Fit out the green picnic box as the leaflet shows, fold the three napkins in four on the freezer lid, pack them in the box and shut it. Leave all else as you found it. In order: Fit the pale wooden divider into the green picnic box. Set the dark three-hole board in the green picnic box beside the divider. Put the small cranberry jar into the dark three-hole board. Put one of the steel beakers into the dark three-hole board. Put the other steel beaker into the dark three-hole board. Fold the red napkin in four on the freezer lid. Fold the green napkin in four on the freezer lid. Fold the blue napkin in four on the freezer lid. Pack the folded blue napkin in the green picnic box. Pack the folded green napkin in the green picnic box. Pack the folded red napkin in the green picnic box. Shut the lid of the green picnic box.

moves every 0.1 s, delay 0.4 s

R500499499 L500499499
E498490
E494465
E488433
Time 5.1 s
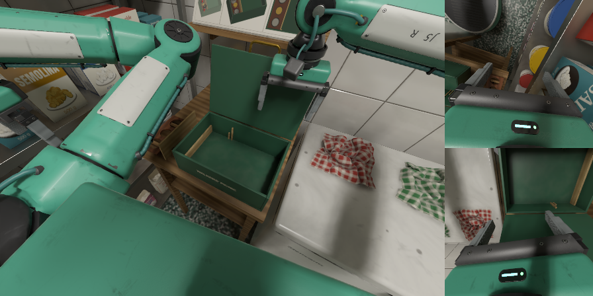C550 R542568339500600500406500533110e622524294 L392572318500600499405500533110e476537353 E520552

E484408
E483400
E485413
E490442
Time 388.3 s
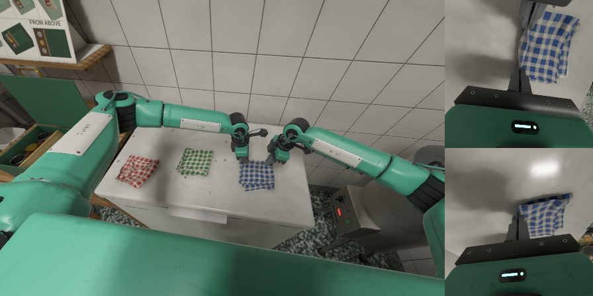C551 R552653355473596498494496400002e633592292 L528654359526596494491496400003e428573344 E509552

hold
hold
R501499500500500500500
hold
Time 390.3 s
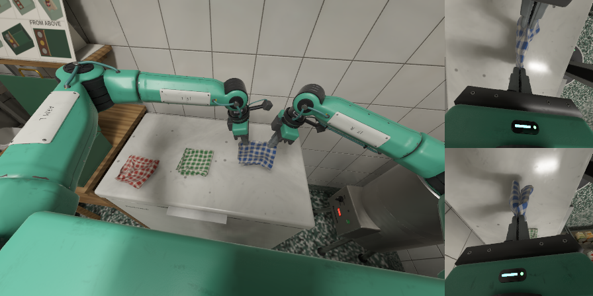C551 R548620354473596504492502400002e636578296 L524620358526596499492501400003e419554344 E509552

R475474509 L471475510502499501500
R472477509502501499500 L468478510502500500500
R472477509 L467478510502500500500
R472477509502500499500 L468478510
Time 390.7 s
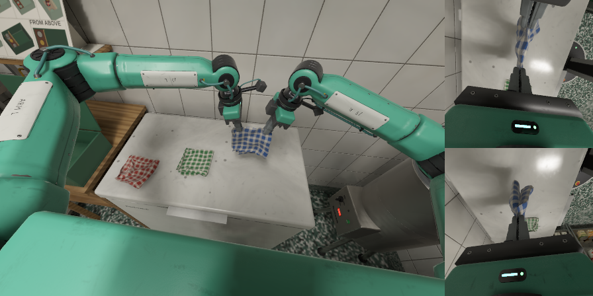C551 R539604358474596507493505400002e630572304 L515603362527596503491505401003e412546342 E509552

R475478508 L471479509
R486486504 L481487505501500501500
L492495502
R503498499
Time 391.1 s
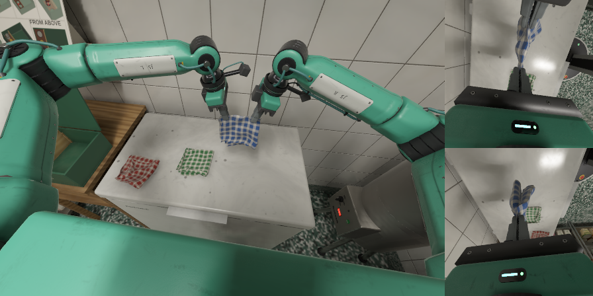C551 R529596362474596509492507401002e620567312 L504595366527596505492508401003e401542337 E509552

hold
hold
hold
hold
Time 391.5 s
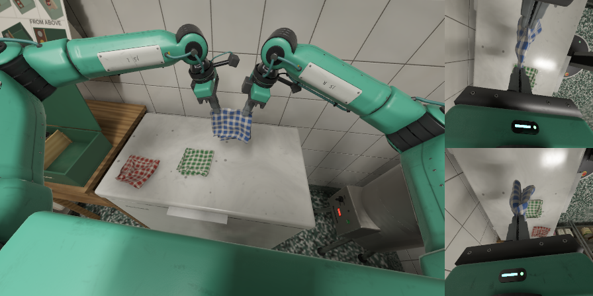C551 R521590364475596510492508401002e614564317 L497590368528596506491508401003e395541334 E509552

hold
hold
hold
hold
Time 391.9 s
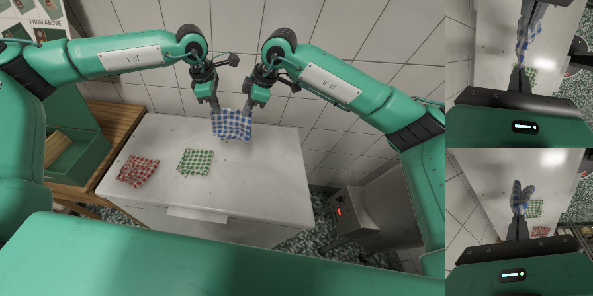C551 R521590364474596510492508401002e614564317 L497590368527596506491508401003e395541334 E509552

hold
B499505500
B496512500
B494519500
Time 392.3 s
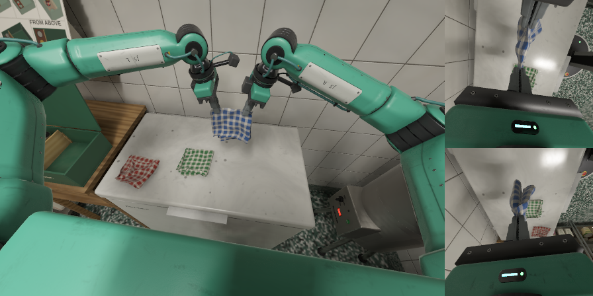C551 R521590364474596510492508401002e614564317 L497590368527596506491508401003e395541334 E509552

B492526500
B490533500
B488539500
B486544501
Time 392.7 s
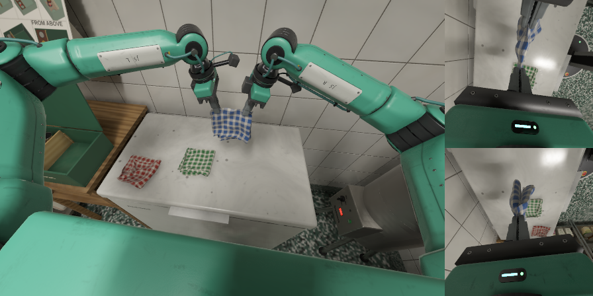C551 R521590364474596510492508401002e613564317 L496590368527596506491508401003e395541334 E509552

B485550501
B484555501
B482558500
L496499500 B481561500
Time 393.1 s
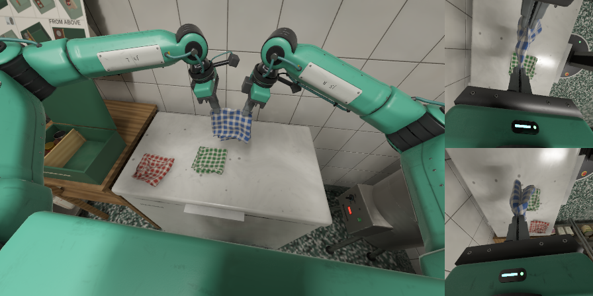C551 R521590364474596510492508401002e613564317 L497590368527596506492508401003e394541334 E509552

B481564501
B480566501
B479566501
B480566501
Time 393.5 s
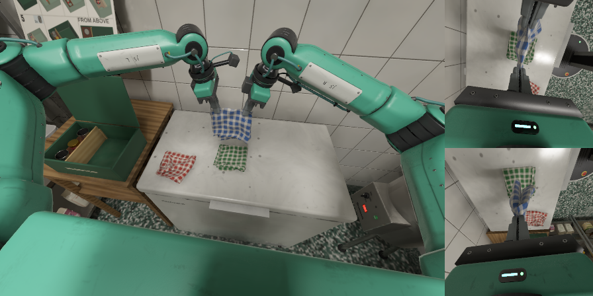C551 R521590364474596510492508401002e617564317 L497590368527596506491508401003e398541334 E509552

B480566501
B480565500
B481562500
B482559501
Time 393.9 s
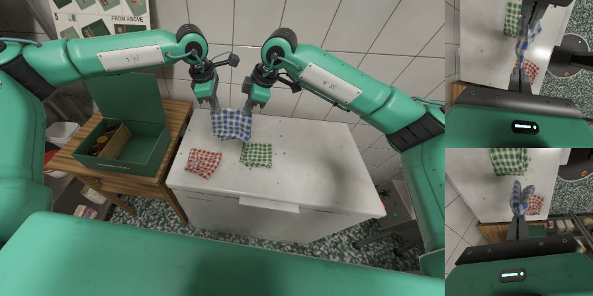C551 R521590364474596510492508401002e618564317 L497590368527596506491508401003e399541335 E509552

B483555501
B485551501
B486546500
B488540500
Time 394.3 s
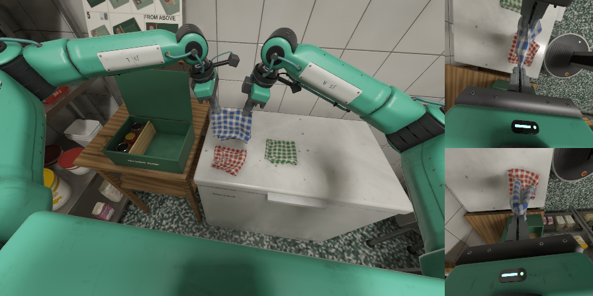C551 R521590364475596510492508401002e614564317 L497590368528596506491508401003e395541334 E509552

B490534500
B492528501
B493521501
B496513500
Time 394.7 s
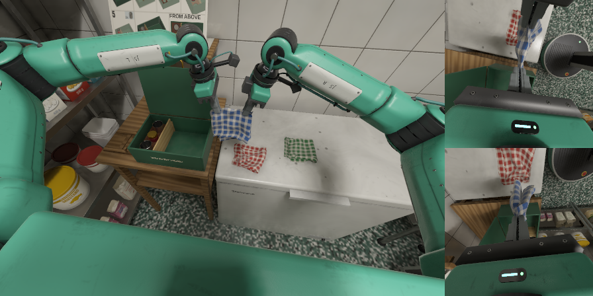C551 R521590364475596510492508401002e617564317 L497590368528596506492508401003e398541334 E509552

B498506500
hold
hold
hold
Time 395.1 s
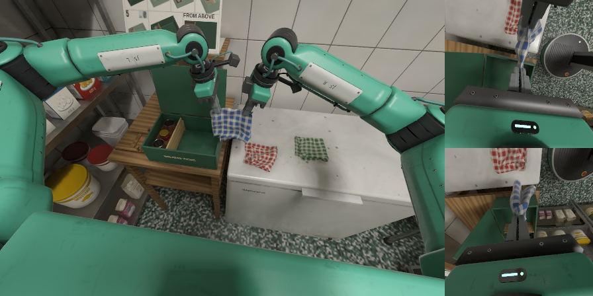C551 R521590364475596510492508401002e615564317 L497590368528596506492508401003e397541334 E509552

hold
R499499498500500500500 L499499498500500500500
hold
hold
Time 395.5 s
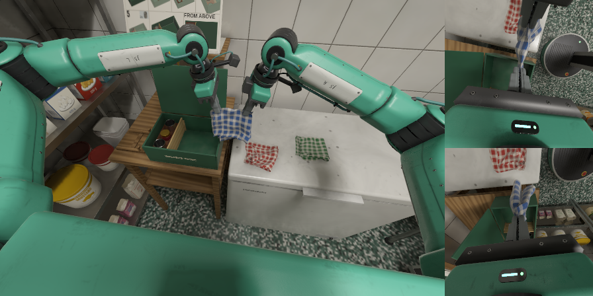C551 R521590364474596510492508401002e613564317 L497590368527596506491508401003e395541334 E509552

hold
hold
hold
hold
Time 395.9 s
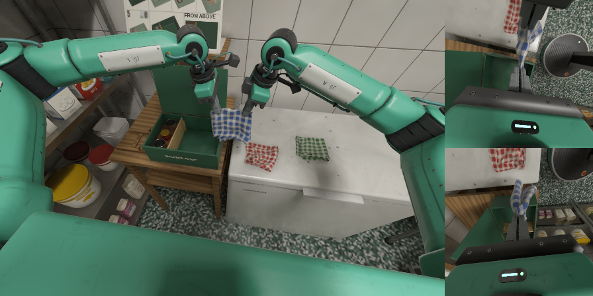C551 R521590364474596510492508401002e614564317 L497590368527596505491508401003e395541334 E509552

hold
hold
hold
hold
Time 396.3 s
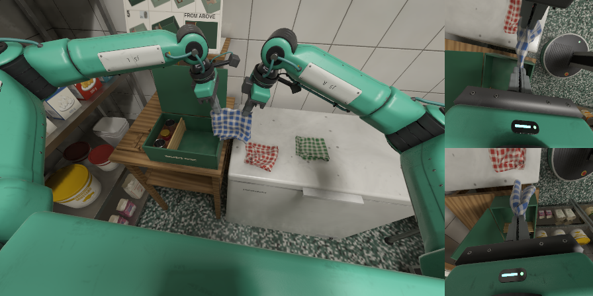C551 R521590364474596510492508401002e614564317 L497590368527596505491508401003e395541334 E509552

hold
R499499500 L498499500
R490499505501500500500 L488499506501500500500
R480499511502500499500 L478500512502499500500
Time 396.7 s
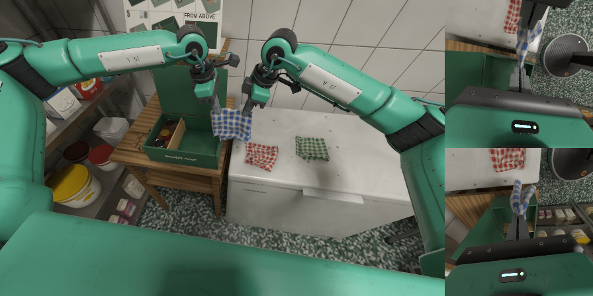C551 R521590364474596510492508401002e614564317 L497590368527596505491508401003e395541334 E509552

R475500514503500499500 L473500514503499500500
R475500514503500499500 L472500514503500500500
R476500513503500500500 L474500514503500500500
R477500513503500500500 L475500514503499501500
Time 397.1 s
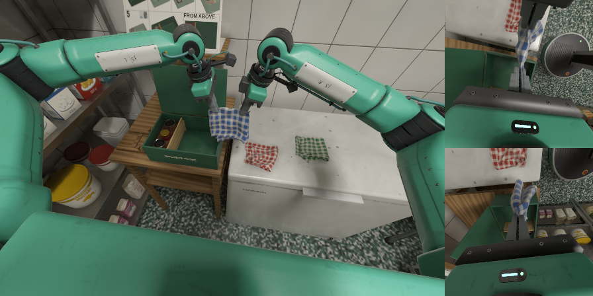C551 R517590366474596510493509401002e611564318 L493590370528596506492509401003e393541333 E509552

R478499514503500500500 L474500514503499501500
R477499514503500499500 L474500514503500501500
R477500513503500499500 L473500514503499501500e488501491
R478501513504500499500 L474502514503499500500e490501492
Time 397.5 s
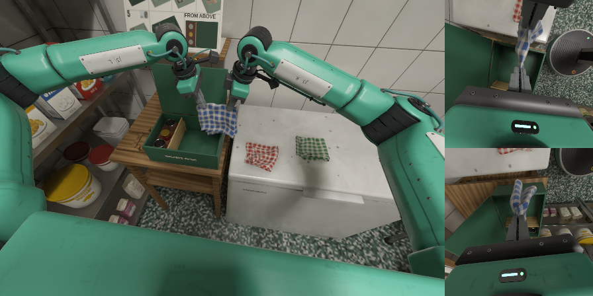C551 R508591372475596513493512401002e601563323 L484591375528595510492512401003e386543329 E509552

R484507514504500499500 L481507515504500500500
R491513515505501500500 L487514516504500501500
R495516516505501500500 L491517517505500501500
R495517516505501500500 L492517517505501500500
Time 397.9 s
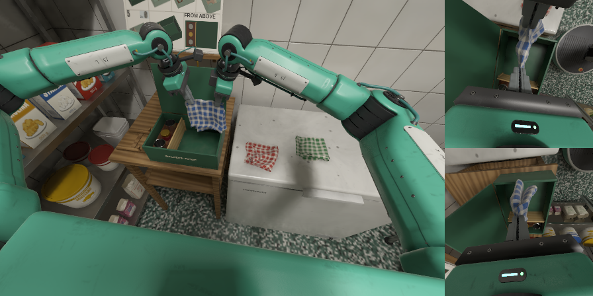C551 R497591378475595517493515401002e590561326 L472591382527595514493516402003e380544324 E509552

R493517515505501499500 L490517516505501500500
R493517514505501499500 L490517515505500500500
R497518511505501499500 L494519513505500500500
R502520509505501499500 L500520511506501500500
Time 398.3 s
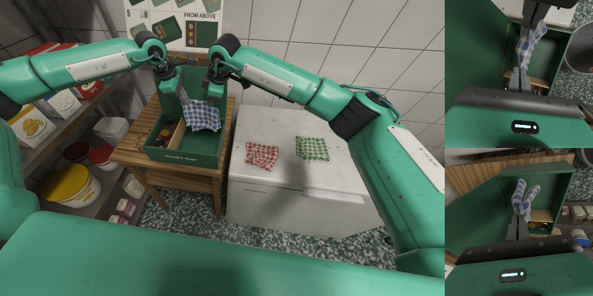C551 R490597385476594523493521403002e583563328 L466596389528594519493522403002e377547322 E509552

R505520509505501500500 L503520509506501500500
R505521508505501500500 L502520508505500500500
R504521507505501499500 L502521508505500500500
R504519507505501499500 L501520508505501500500e504508503
